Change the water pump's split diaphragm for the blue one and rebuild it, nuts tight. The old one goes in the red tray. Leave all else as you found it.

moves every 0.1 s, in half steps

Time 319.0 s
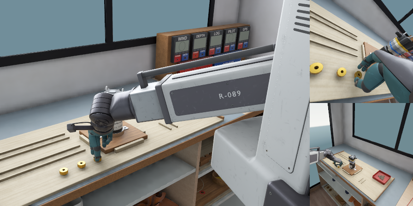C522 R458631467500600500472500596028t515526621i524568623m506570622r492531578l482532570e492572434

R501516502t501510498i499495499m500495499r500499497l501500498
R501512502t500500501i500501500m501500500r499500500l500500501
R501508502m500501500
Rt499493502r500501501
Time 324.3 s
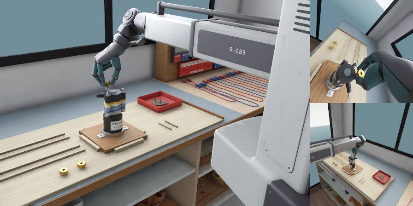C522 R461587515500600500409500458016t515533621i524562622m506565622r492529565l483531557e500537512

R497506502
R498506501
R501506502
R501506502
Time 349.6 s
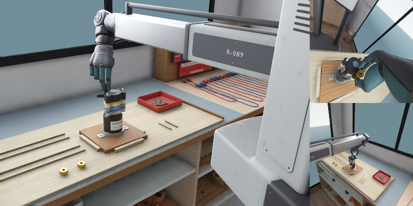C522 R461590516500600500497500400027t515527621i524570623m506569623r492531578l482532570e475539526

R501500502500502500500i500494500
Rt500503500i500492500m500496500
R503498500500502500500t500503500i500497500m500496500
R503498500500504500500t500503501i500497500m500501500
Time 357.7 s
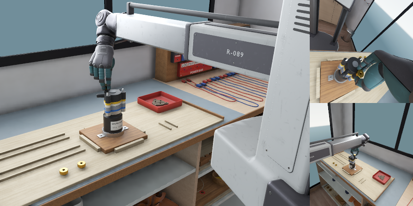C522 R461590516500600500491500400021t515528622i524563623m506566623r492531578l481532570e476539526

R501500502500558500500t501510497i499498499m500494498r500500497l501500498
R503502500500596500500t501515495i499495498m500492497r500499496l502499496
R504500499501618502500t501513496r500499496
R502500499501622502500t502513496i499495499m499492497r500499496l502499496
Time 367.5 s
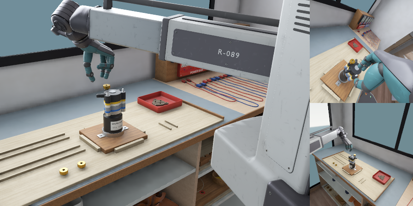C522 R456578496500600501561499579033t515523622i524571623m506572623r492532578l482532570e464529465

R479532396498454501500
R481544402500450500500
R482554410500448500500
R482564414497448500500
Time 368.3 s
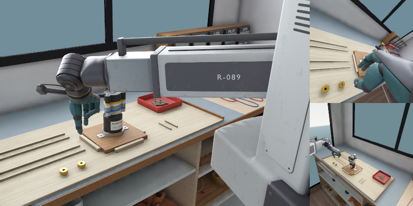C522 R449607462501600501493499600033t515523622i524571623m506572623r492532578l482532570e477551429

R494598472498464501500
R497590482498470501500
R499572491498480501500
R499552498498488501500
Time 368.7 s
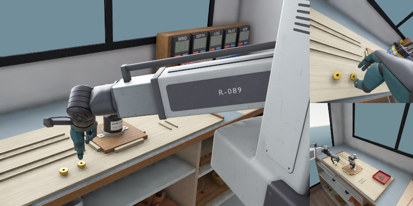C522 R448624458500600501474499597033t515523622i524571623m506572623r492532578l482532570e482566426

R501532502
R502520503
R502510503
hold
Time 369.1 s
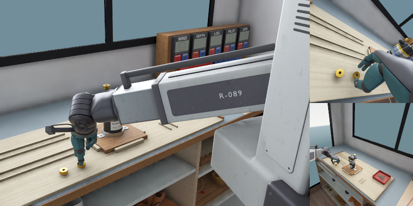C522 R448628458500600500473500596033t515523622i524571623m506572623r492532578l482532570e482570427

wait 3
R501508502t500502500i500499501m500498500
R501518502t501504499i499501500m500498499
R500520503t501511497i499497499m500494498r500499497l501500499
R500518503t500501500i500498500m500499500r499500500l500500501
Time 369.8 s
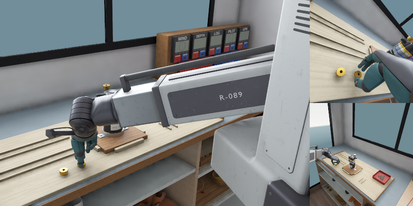C522 R448631458500600500473500596027t515528621i523571623m506569622r492531578l482532570e482573427

R501516502t500498501
R501512502r500500501
R501508502
hold
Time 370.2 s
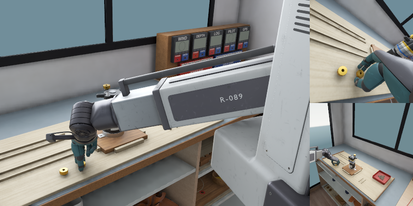C522 R448634458500600500473500596028t515526622i524569623m506569623r491531579l481532570e482575427

hold
hold
Rt500504500i500495500m500497500
R501500502500498500500t500505500i500493500m500495500
Rt500505500i500493499m500495500
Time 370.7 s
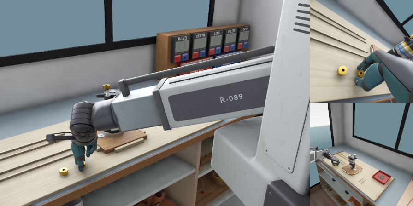C522 R448634458500600500472500596021t515529622i524564623m506566623r491531579l482532570e482575427

Rt500505500m500495500
Rt500503499m500499499r500500499
Rt501509497i499497499m500497498r500499497l501500498
R501500504500502500500t501514495i499494499m500494497r500499496l502499496
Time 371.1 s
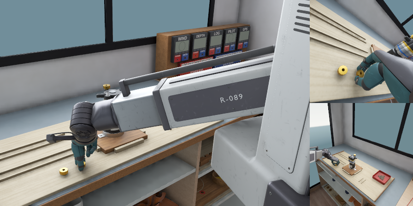C522 R448634458500600500472500596017t516531622i524562622m506565623r491531577l482532569e482575427

Rt501514495i499493499m500493497r500499496
R501498502t500508497i499495499m500495498r500499496l502499496
R501494502r500499496l502499496
R501484502500498500500r500499496
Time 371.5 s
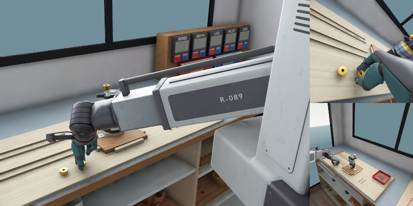C522 R448633458500600500473500596016t515531621i523560622m506564622r492530573l484530564e482575427

R502474503500496500500r500499496l501499496
R502460503500488500500
R502446506498478501500i500497499r500499496l500500497
R504428512498466501500r500499496
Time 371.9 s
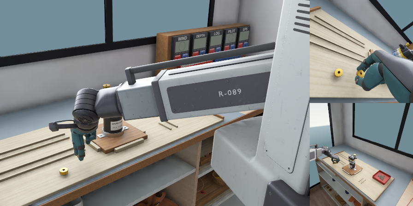C522 R448623458500600500462500592016t515531621i524560622m506564622r492529569l484530560e485568428

R507416517499456498500
R511408522499444498500t501510497i499496499r500500496l500501498
R512406531500434500500t501511497m500494499r500500496
R515410538500428500500t501513496i499495499m500493498
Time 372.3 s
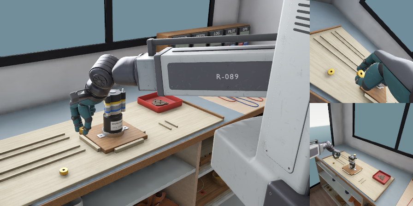C522 R450604463500600500427500568015t515532621i524560622m506565623r492528566l483531557e494552436

R517416544499428498500i499494499r500500497
R520420552497426500500t501513496i499493498m499491497
R523424560498424501500
R525432566498426501500
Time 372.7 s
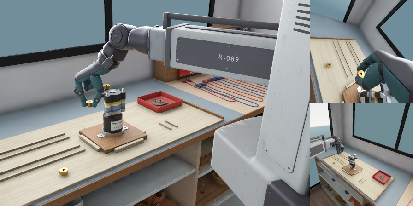C522 R454587474500600500402500521015t515532622i524559622m506564623r492528565l483531557e502538456

R526438573500428500500
R531446584499430498500
R534458589499434498500
R533480587497444500500
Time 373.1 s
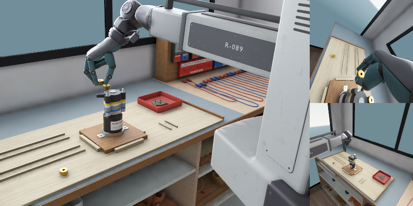C522 R460577491499600501404499473015t515532622i524559622m506564623r492528565l483531557e504529482

R529502578497456500500
R520522555499472498500
R511534529500484497500
R505532511t501512496i499496499m500494497l501500500
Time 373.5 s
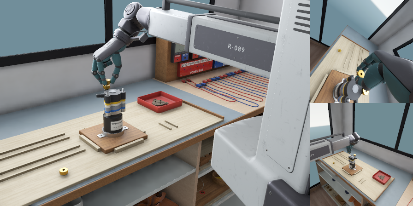C522 R463582500500600500411500455015t515531622i524559622m506564623r492528565l483531557e503531497

R504520505t501510497i499497499m500495498
R502510503500500500500
Rt501509497
hold
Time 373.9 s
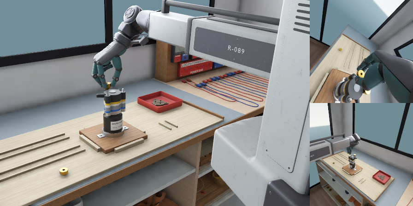C522 R463583500500600500411500455015t515531622i523560622m506564623r492528564l483531556e503534498

hold
hold
R503508498
R506516495
R505518496
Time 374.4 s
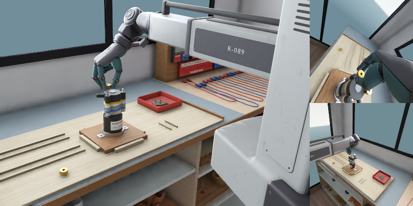C522 R464585500500600500411500455015t515532622i523560622m506564623r492528564l483531556e504535497

R503514500
R500510503
R498506504
R497506502
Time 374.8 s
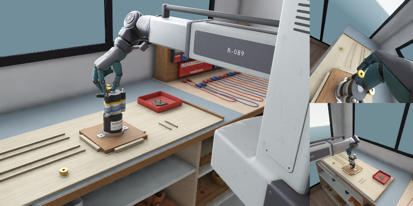C522 R464588500500600500411500455015t515532622i523560622m506564623r492528564l483531556e504537497

R498506501
R501506502
R501506502
hold
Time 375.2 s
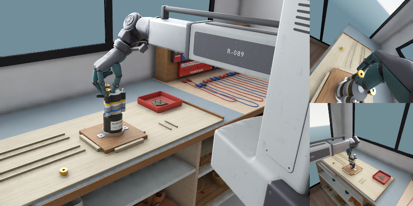C522 R463589500500600500411500455016t516531622i523560622m506564623r492528564l483531556e503538497

R501500502
hold
Rt499511496i500496499
Rt499510497
R501502504500506500500t499511497
R501504504500514500500t500512496i499496499m500494498
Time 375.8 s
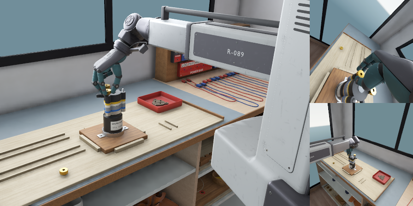C522 R463589500500600500410500456015t515531622i524560622m506564622r492528564l483531556e503539497

R501504504500528500500t500514496i499495499
R501504504500544500500t500514495m500493497
R499504506500570500500
R499504506500594500500
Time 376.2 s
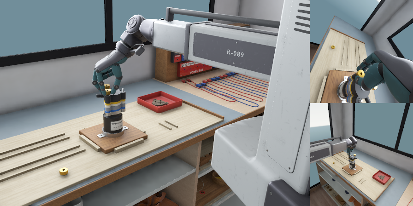C522 R463590500500600500401500487015t515531622i524559622m506564622r492528564l483531556e507539490

R501504504503608500500
R501504504503610500500
R499502506503610500500
R499502506503610500500
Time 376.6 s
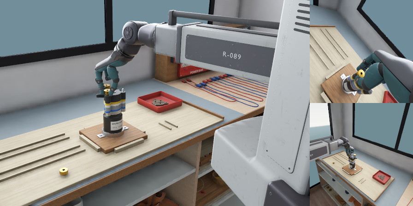C522 R463590500500600499420501561015t515532621i524560622m506564622r492528564l483531556e506539471

R501502504503610500500
R502500506503610500500
R502500506503610500500
R502500506503610498500
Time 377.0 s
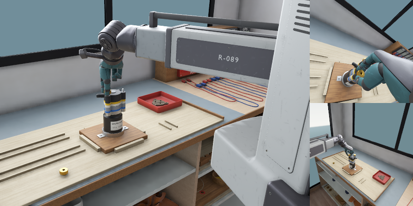C522 R462590500499600499487501599015t515532621i524560622m506564622r492528564l483531556e491539461

R504500505502610499500
R502500503502608499500t501513496i498494498
R502500503502608499500
R502498503499608498500
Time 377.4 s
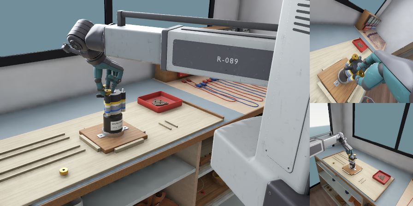C522 R462590501499600501562500579015t515532621i524560622m506565622r492528564l483531556e471539465

R504498502499608498500
R503500500499600498500
R503498500499564498500
hold
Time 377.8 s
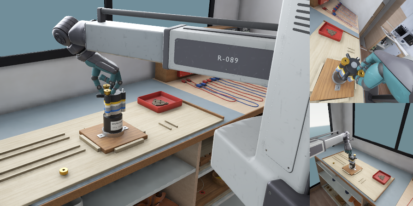C522 R463590501500600500597500523015t515533621i524561622m506565623r492528564l483531556e458539479

hold
hold
R502500499500494500500t500506498i499496499m500495498
R502500499500482500500t499500500i500499500m500500499r500500501
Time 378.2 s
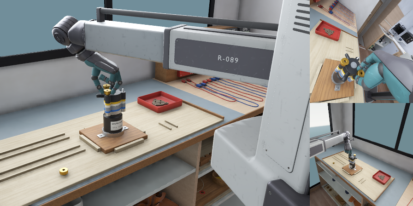C522 R463590501501600500597499523015t516532621i524561622m506565623r492528564l483531556e458539479

R502498499500442503500t500499500i500501500m500501500r499500500
R500500500498402501500m500501500r500500499
R502500499500382500500t500499500i500501500m500501500r500500499
R502498499500376500500t499499500m500501500
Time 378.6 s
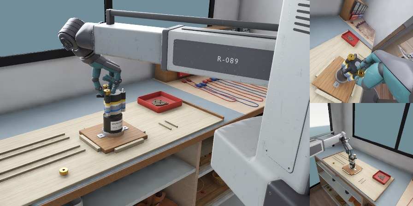C522 R462590501500600499569500573020t516530622i524563623m506567623r492528565l483531556e468539467

R503498500500374500500t499497500i500502500m500503500
R503498500501374502500m500502500
R503500500501376502500t500498500m500501500
R503500500501376502500m500499500
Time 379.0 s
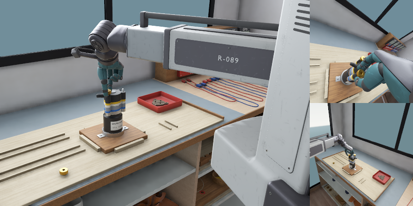C522 R463590500501600498487502599024t515528622i524565623m506569622r492528565l483531556e491539462

R503498500501378502500r500500501l500500501
R504498502500380503500t500499500i500502500r500500503l500499504
R504498502500382503500i500503500r499502507l499500508
R505496504501382504500r499502508l500500506
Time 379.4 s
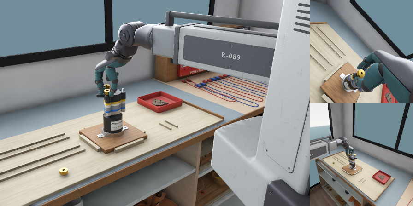C522 R463590500502600499416502555025t515527622i524567623m506568623r492529568l483530560e506539473

R505496504501380504500m500501500l499502509
R504496505500378503500t500499500i500501500r500501506
R504496505500376503500r500501503
R504498505498376501500r500501503
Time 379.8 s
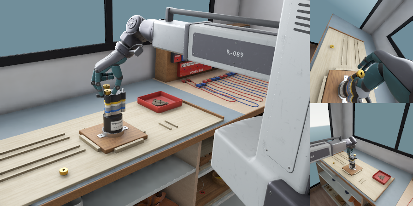C522 R463590500501600501404501472027t515527622i524568623m506569623r492531577l482532568e505539493

R504498505498376501500l500501502
R502498506497376500500
R502498506497378500500
R502498506497380500500
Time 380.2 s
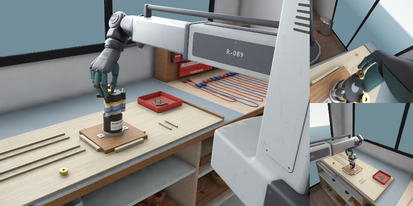C522 R464590500500600501462501408027t515526622i524568623m506569623r492531578l482532570e488539510

R501498504497418500500
R500498503498464501500
hold
hold
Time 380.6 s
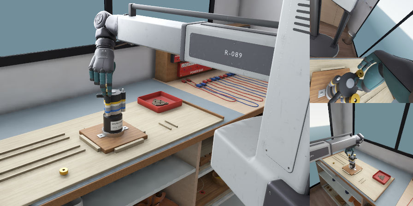C522 R463590501499600500498500400027t515526622i524568623m506569623r492531578l482533570e478539512

Ri500502500
R501500502502502499500t500504500i500498500m500496500
R501500502500504500500
R501500502500504500500t500504500i500494500m500496500
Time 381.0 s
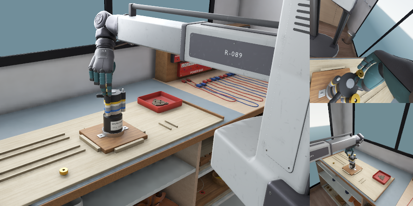C522 R463590501500600500496500400022t515529622i524567623m506566623r492531578l482533570e478539512

R502500503500504500500t500504500i500497500m500496500
R501500502500506500500t500499500i500497500m500500501
R503500500500512500500i500497500m500501500
R503500500500522500500t500505499i499499500m500497499r500500499l501500500
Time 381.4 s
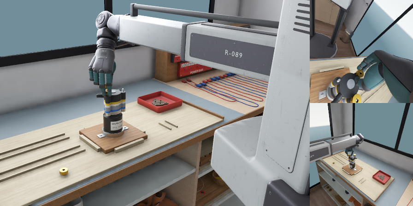C522 R463590501500600500489500401021t515529622i524564623m506566623r492531578l482533570e480539512

R503500500500558500500t501511497i499497499m500494498r500499496l501499497
R501500502501596502500t501509497i499498499m500495498l502499496
R502500499501616502500t502509497i499496499r500499496
R502500499501620502500t502509497m499494498r500499496l502500496
